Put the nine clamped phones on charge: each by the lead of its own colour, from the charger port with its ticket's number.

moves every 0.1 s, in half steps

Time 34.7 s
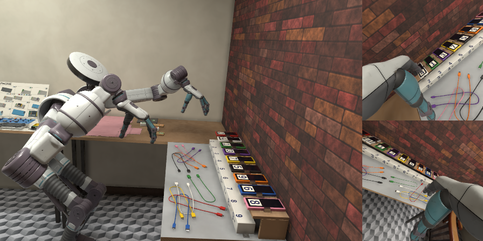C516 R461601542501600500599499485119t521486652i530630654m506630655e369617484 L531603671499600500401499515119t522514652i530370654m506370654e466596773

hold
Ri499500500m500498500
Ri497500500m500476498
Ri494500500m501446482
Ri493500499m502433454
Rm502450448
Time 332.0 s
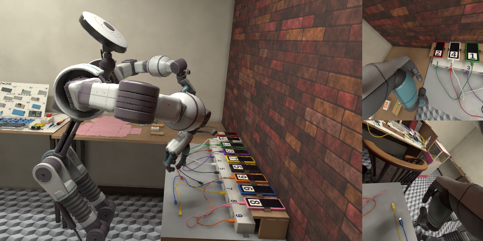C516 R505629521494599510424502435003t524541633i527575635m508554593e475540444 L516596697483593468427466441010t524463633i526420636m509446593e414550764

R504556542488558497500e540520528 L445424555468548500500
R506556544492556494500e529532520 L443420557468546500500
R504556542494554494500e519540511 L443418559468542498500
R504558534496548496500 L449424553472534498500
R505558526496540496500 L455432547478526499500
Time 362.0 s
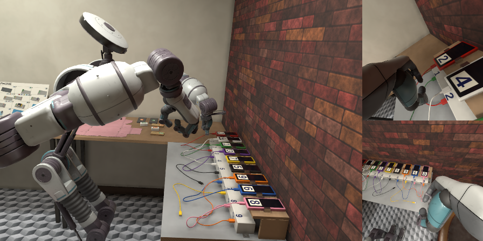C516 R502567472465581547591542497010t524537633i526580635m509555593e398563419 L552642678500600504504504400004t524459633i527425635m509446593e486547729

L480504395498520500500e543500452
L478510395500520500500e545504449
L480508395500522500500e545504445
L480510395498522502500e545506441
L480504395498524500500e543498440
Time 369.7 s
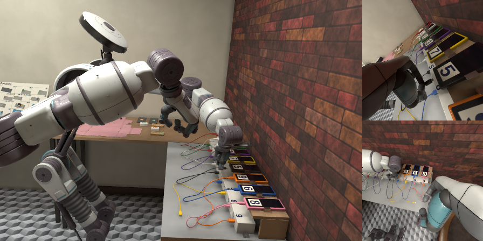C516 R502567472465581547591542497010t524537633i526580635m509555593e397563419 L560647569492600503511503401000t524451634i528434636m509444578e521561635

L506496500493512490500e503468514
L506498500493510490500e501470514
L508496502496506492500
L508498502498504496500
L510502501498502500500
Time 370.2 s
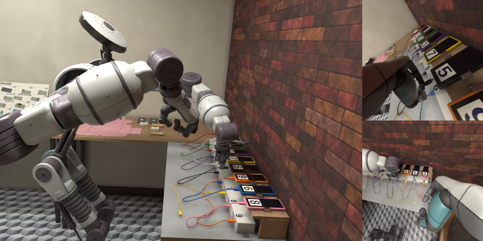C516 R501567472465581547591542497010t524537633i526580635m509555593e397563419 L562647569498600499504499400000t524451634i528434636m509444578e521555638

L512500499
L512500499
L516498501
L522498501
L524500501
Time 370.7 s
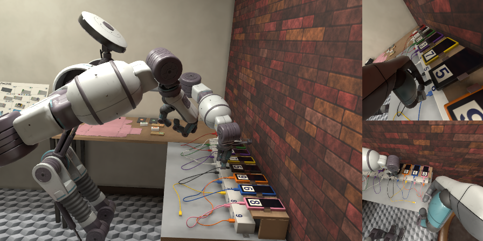C516 R501566472465581547591541497010t524537633i526580635m509555593e397563419 L564647569497600498504499400000t523451634i528434636m509444578e521556637

L522502503
hold
hold
hold
Rt500503500i500496500 L512500501t506478486i505521485m500500501
Rt500504500 L508500502t504491493i502508492m500501506
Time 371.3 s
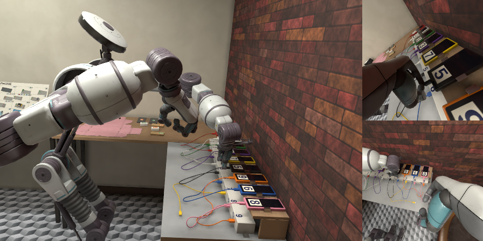C516 R501566472465581547591541497009t524537633i526579635m509555593e397563419 L565647569498600498504499400000t522451634i528434636m509444578e521556637

Rt500501500i500499500 L504500502t502505498i499493498m500502512
Rt501505498i501495498m500500499 L502500500t502512500i499487499m500500510
Rt500499500i500499500m500499500 L500498502t502513501i498486500
Rt500499500i500499500 L494498500t500509501m500500503
Rt500505498i501494498m500500498 L490496501t500503500i500497501m500501503
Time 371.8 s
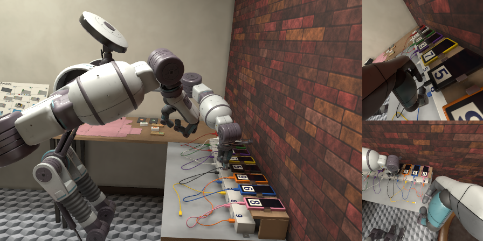C516 R502567472465581547591542497004t524540633i527575635m509554593e397563419 L565647569498600498504499400010t524463634i526420635m509445590e521556637

Rt500501500i500501500m500500501 L488490501t500500499
Rt500501501m500500501 L484478505i500501500e500466506
L479468511t500499500e499444510
Ri500501501 L476470529e498450532
R500502502 L479478549498504502500
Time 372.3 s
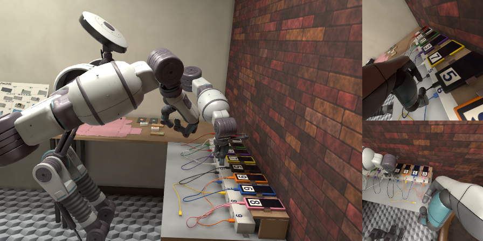C516 R501567472465581548591542497003t524541633i527576635m509554593e397563419 L560641572498600499504499400009t524463633i526420635m509446592e521546641

R503518512494508504500 L482486573496508504500
R505534522486518509500 L483484593496512504500
R506550532479530511500 L482486603494516504500
R506560536473538516500 L480486605494518504500
R506562536471544518500 L480486605492518502500
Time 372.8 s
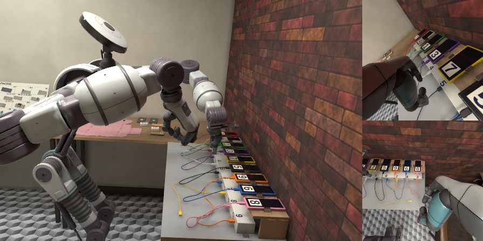C516 R503577478467584543584547472003t524541634i527575636m509554593e399561419 L555637596495600494492494401009t524463633i526420635m509446592e517540669

R508560534469548516500 L480486603492520504500e463472620
R506556532469550516500 L480488605492522504500e456474615
R506552530471552516500 L482486605490522505500e447482621
R506550530471552516500 L482486605490522503500e439488622
R506548530471552514500 L480488605490524503500e429504626
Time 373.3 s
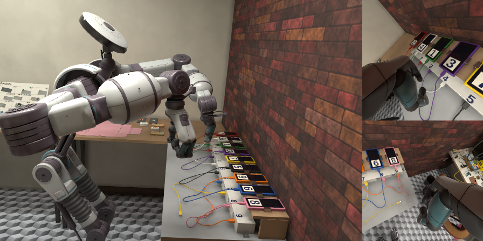C516 R505593486473590535552544427003t524541634i527575636m509554593e414555419 L549633624490599487472485405009t524463633i526420635m509446592e504534702

R506546530471552514500 L480488605488524503500
R506546528473554514500 L482486607486526503500
R506548528475554511500 L482488605486526501500
R508546528475554511500e594474525 L480486603486526501500e441506563
R507544526476556509500e592466531 L478486603486526501500e385512601
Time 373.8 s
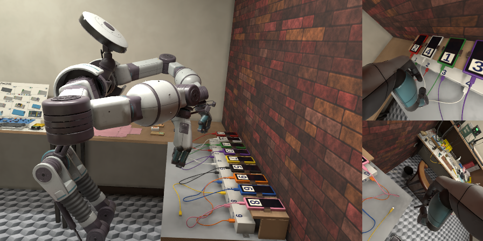C516 R506606493479594525504526404003t524541634i527575636m509554593e438548424 L543630652484596479451474417009t524463633i526420635m509446592e479536733

R507542526476556509500e584468533 L480482605484528499500e371528601
R506544528478556507500e584476535 L474478608484526499500e369528591
R506546530478556507500e578482536 L472472602484526499500e368528577
R507546526480558505500e574478536 L467466594484526497500e367530565
R507546524480558505500e566482534 L463460588484524497500e371532555
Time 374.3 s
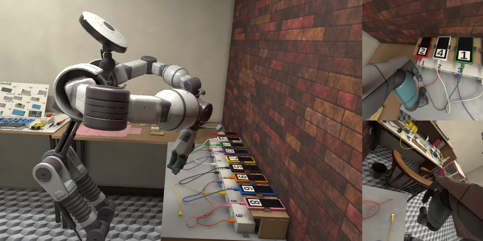C516 R508617500483597517457508410003t524541634i527575636m509554593e459541433 L537624677479593470433464435009t524463633i526420635m509446592e444543756

R509546526482558503500e558494531 L459452582484524499500e376532541
R508550528484558501500e550508529 L456446579484524499500e384534532
R510550528484558499500e539512522 L454436569484524497500
R510552528486558499500e537516524 L449432561484522497500
R508558528486558499500e529520516 L447428553484522497500
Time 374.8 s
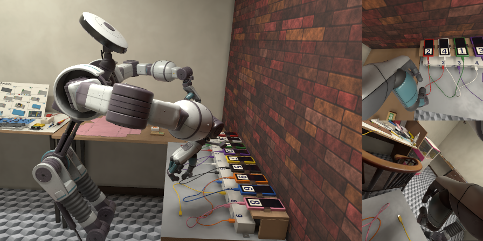C516 R511633508490599508413495451003t524541634i527575636m509554593e472543441 L523607699474588461419458459009t524463633i526420635m509446592e413552764

R510558528488556497500e521530511 L446422545484520497500
R507562524490552497500 L444424539484518499500
R509558520492548494500 L444416533486518499500
R505562514494542494500 L444420531488518499500
R503562510496536494500 L444420529488516499500
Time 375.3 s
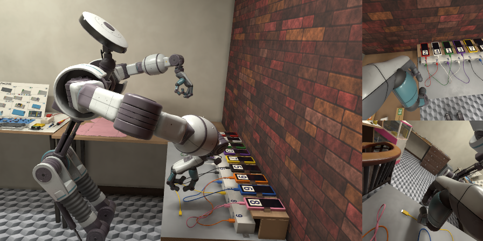C516 R513649514495600501400495497003t524541634i527575636m509554593e476551443 L508585709470584454412458480009t524463633i526420635m509446592e395560764

R502562506498524496500 L448422529488514501500
R502562502500510498500 L453430527490510501500
R500554500e508516506 L465446520494508500500
R500544498 L477462513496506502500
R500524500500500498500 L488480507
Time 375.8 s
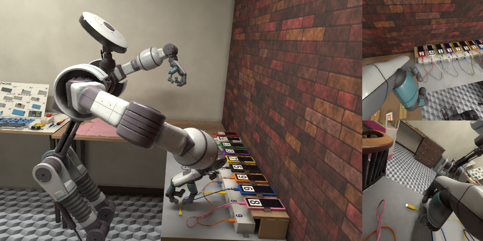C516 R513664515496600501400496508003t524541634i527575636m509554593e479557445 L496569715468581451410458491009t524463633i526420635m509446592e389563764

hold
hold
L500502500500500500500
R500502498 L500500500
R502512492
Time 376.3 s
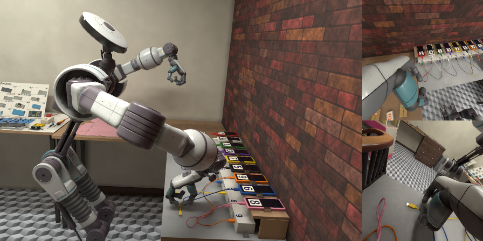C516 R513665515497600500400497508003t524541634i527575636m509554593e479557445 L496568715467580451410458491009t524463633i526420635m509446592e389563764

R501522486502498500500
R499524488
R500520492
R500518498
R500516500
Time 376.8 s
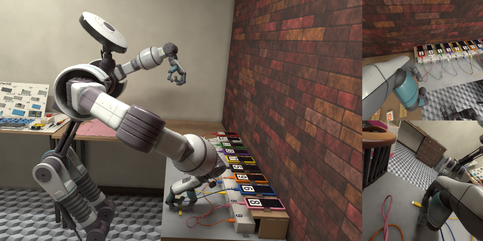C516 R513670512497600501400497508003t524541634i527575636m509554593e479560445 L496568715467580451410458491009t524463633i526420635m509446592e389563764

R500510500
R500504500
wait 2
R500498500t500504500i500497500
R500494500t500505500i500495500
Rt500505500
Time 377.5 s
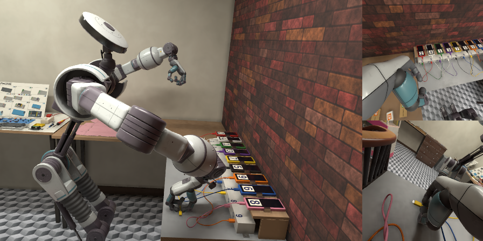C516 R513672513497600501400497507000t524543633i527574635m509554593e479560445 L496568715467580451410458491009t524463633i526420635m509446592e389563764

Rt500504500i501495500
Rt500503500i501495500
Rt500503500i501495500
Rt500504500
Rt500503498i500497498m500500499
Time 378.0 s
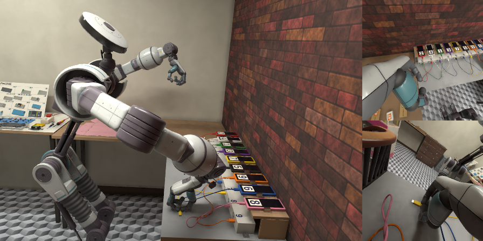C516 R513671513497600501400497507000t524548634i528567636m509554593e479560445 L496568715467580451410458491009t524463633i526420635m509446592e389563764

Rt502511493i502490493m500500497
R500500500t503518488i503483488m500499496
Rt503520487i504481487m500500496
Rt503520488i503481488m500500496
R500498500t502516491i502485491m500500496
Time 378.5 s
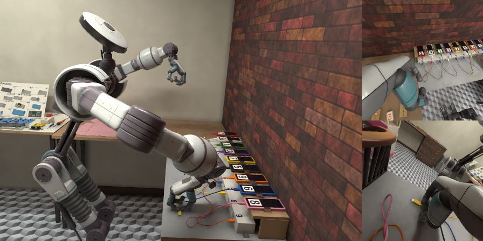C516 R513671513497600501400497507000t524549633i528566635m509554589e479560445 L496568715467580451410458491009t524463633i526420635m509446592e389563764

R496488500t502512493i502488493m500500496
R494476500t502512494i502489494m500500496
R496458502500496500500m500500496e492476492
R500444508500490500500e500470500
R512434531500480502500t502513492i500488493m500500496e523470519
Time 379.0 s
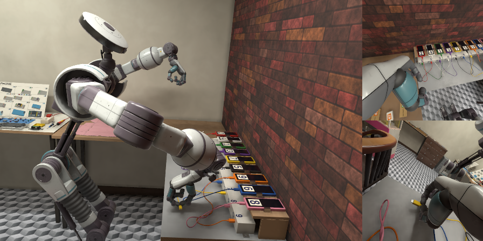C516 R513662513497600501400497504000t524549634i531566636m509554582e477556444 L496568715467580451410458491009t524463633i526420635m509446592e389563764

R523430561500468504500m500501497e550470541
R533436582498458504500t503516491i501486491e576470568
R537444594498450504500t504518489i504484489m500502499e587472585
R537450596500446504500t504520488i504481488e588474597
R535456594502444504500t505522486i505479486e577476596
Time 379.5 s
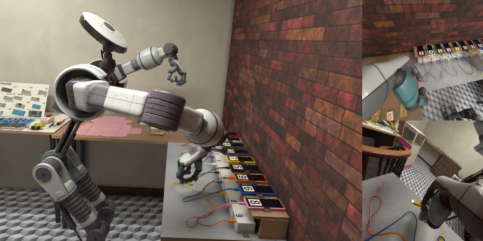C516 R520647532495600500405495469000t523549634i528566635m509555579e496548462 L496568715467580451410458491009t524463633i526420635m509446592e389563764

R535462590502444504500t505525484i505478484e569478596
R535470590502444504500i505477483e564482599
R535476590502442504500e558480603
R535482594502442502500e552458613
R537492596504444502500e547460618
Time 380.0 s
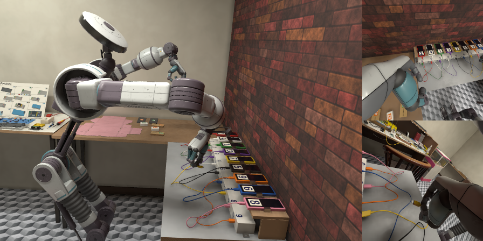C516 R529638559491600498439493421000t523549634i528565636m509556579e512541490 L496568715467581451410458491009t524463633i526420635m509446592e389563764

R537498598504444504500e540484612
R538506600504448504500e532480610
R539512598504452502500e524470613
R539512584504462500500e517486593
R534512566504472500500e512504565
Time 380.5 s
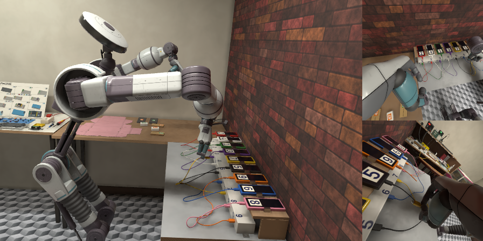C516 R539640585488599497481494402000t523549634i528565636m509556579e521535520 L496568715467581451410458491009t524463633i526420635m509446592e389563764

R533514546504480500500e509512546
R534512532504486498500e506510534
R535514524e506514530
R539512522502498498500
R543514516
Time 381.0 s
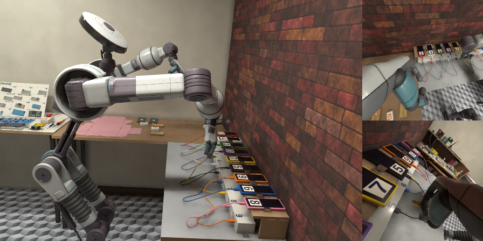C516 R547643594488599497492496400000t523549634i528565636m509556579e522539531 L496568715467581451410458491009t524463633i526420635m509446592e389563764

R543514510
R538512504
R534510500
R520506499
hold
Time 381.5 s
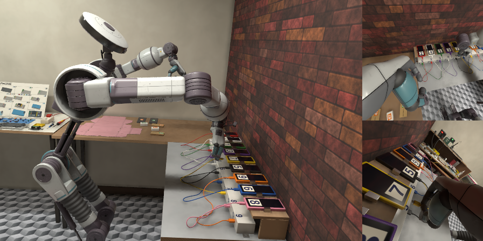C516 R558647596488599497492496400000t523549634i528565636m509556579e523543535 L496568715467581451410458491009t524463633i526420635m509446592e389563764

R500500500
hold
hold
R504500500502504502500
R508498500504508506500
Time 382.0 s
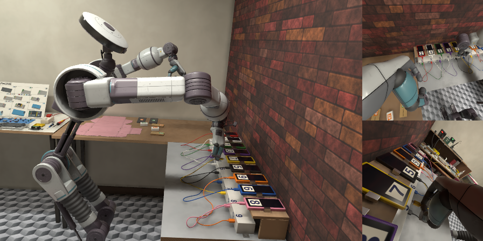C516 R558647596488599498491497400000t523549634i528565636m509556579e523543534 L496568715467580451410458491009t524463633i526420635m509446592e389563764

R510498497504508508500
R508498498504508506500
R508498500504506504500
R508500500
R508500500
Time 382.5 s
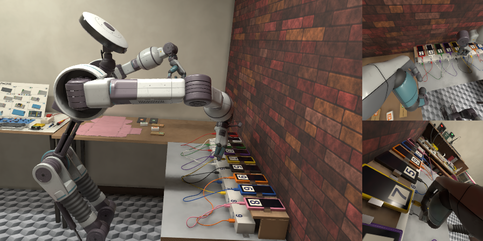C516 R560646596484599502485500401000t523549634i528565636m509556579e523545533 L496568715467580451410458491009t524463633i526420635m509446592e389563764

R510500501
R512500501
R516500501
R522500501
R524500501
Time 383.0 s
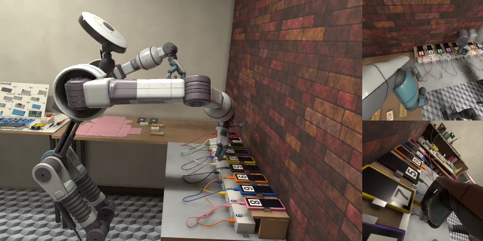C516 R562646597483599502485500401000t522550635i528566636m509556579e523546535 L495568715467581451410458491009t524463633i526420635m509446592e389563764

Rt506525482
R520500499
hold
hold
R512502499t506521486i505480486m500500501
R508502500t502502499i500498499m500499506
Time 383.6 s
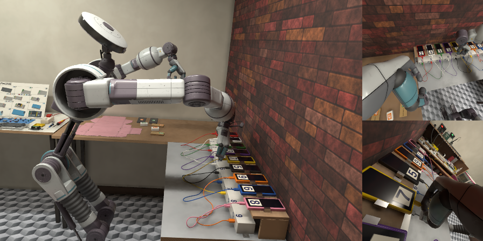C516 R563646597484599502485500401000t522550635i528566636m509556579e523546535 L495568715467581451410458491009t524463633i526420635m509446592e389563764

R506502500t499481507i496523507m500500507
R502502500t499470508i495532508m500499507
R496502500t499466508i495534507m500500504
R490498501t500480503i498516502m500500506
R490492499t500493501i499504501m500499506
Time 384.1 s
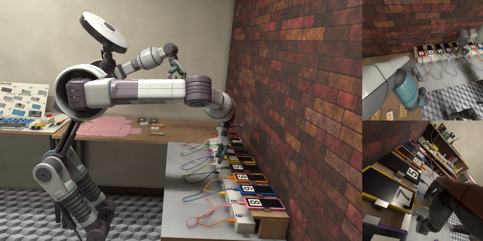C516 R562646597484599502485500401040t521517643i522600645m509555588e523545534 L496568715467580451410458491009t524463633i526420635m509446592e389563764

R488486499t501500500i500499500
R484474497
R477460491e495464482
R471456480500498500500
R466458466502494502500
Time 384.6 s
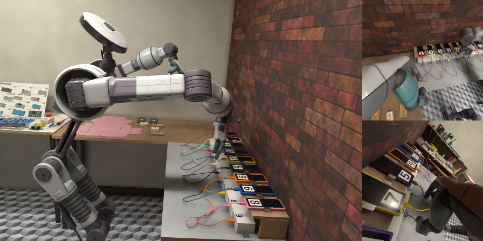C516 R557638594484599502486500401038t522517643i522599645m509554593e522538529 L496568715467580450410458491009t524463633i526420635m509446592e389563764

R457458446506488504500
R450450431508482504500
R448446423510478503500
R446446421512476503500
R446446421514472503500
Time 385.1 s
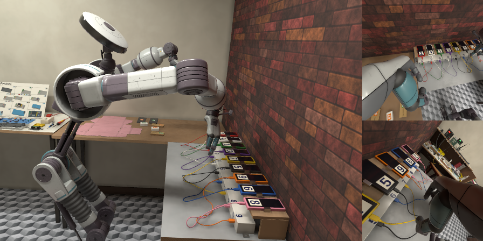C516 R544625576482598507503508400038t522517643i522599645m509554593e514527502 L496568715467580450410458491009t524463633i526420635m509446592e389563764

R446446423516470503500e439464381
R450448423516468503500e429468378
R454450420516468503500e421480376
R456454420518468501500e413496377
R460452422518468499500e403500377
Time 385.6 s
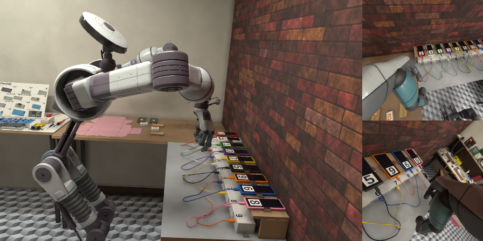C516 R531610555478596517532523408038t522517643i522599645m509554593e494520468 L496568715467580450410458491009t524463633i526420635m509446592e389563764

R462456422518468501500e397508386
R466458422518468499500
R468458424520468497500
R470460422520468497500
R472460421520468497500
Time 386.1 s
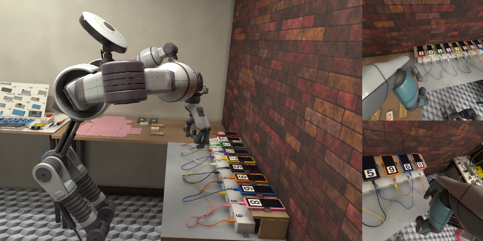C516 R522598534474593526559537428038t522517643i522599645m509554593e463528439 L496568715467580450410458491009t524463633i526420635m509446592e389563764

R469460420522468497500
R471458419522470495500
R473458417522470495500
R473458413522470495500
R473458411522470493500
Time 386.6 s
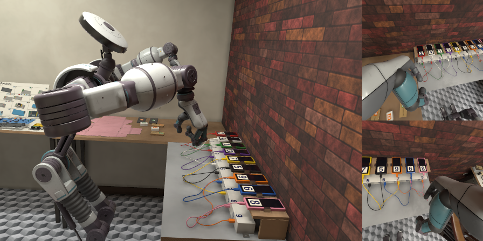C516 R514587512470588536578545456038t522517643i522599645m509554593e429545422 L496568715467580450410458491009t524463633i526420635m509446592e389563764

R471456409522472493500
R471454407522472493500
R471454407520474493500
R471456409518478493500
R473458413516480493500
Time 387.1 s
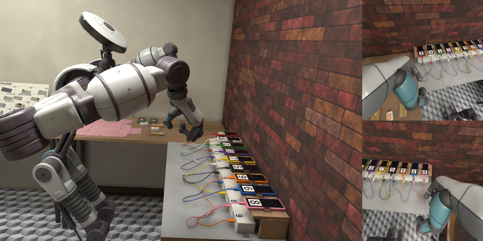C516 R506574487467583544589544485038t522517643i522599645m509554593e404560419 L496568715467580450410458491009t524463633i526420635m509446592e389563764

R476462421514484495500
R481470439510488497500
R488480459506492498500
R495490480
R498496496
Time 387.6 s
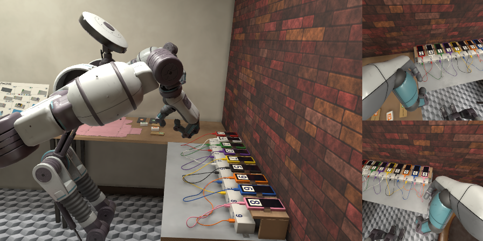C516 R501567472465581548591541497038t522517643i522599645m509554593e397564419 L496568715467580451410458491009t524463633i526420635m509446592e389563764

hold
hold
hold
hold
hold
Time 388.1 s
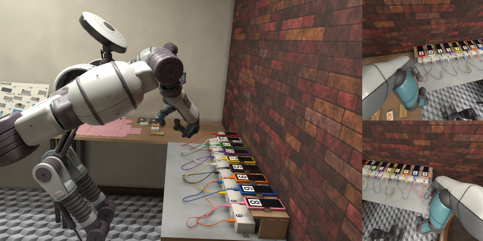C516 R501567473465581547591541497038t522517643i522599645m509554593e397563419 L496568715467580451410458491009t524463633i526420635m509446592e389563764

hold
hold
hold
hold
hold
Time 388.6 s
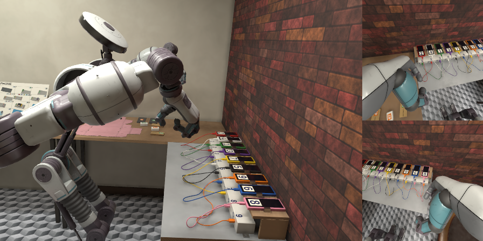C516 R501567473465581547591541497038t522517643i522599645m509554593e397563419 L496568715467580451410458491009t524463633i526420635m509446592e389563764

done
